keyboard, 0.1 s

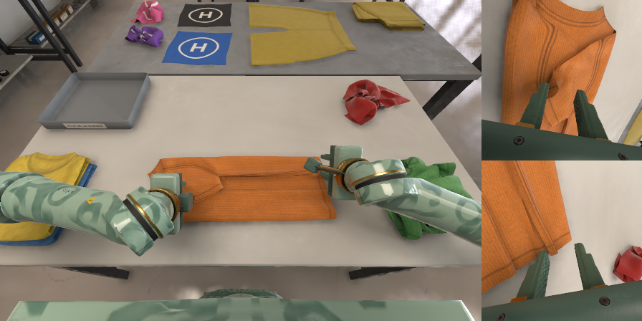R 220 454 290, -1 76 65, 1 -65 76, 34. L -143 457 213, -2 82 58, -1 -58 82, 34. Base. Head 0 56. Camera 513, 0 83 56, 100 0 0

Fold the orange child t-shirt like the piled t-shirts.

B 0 -3 0.0
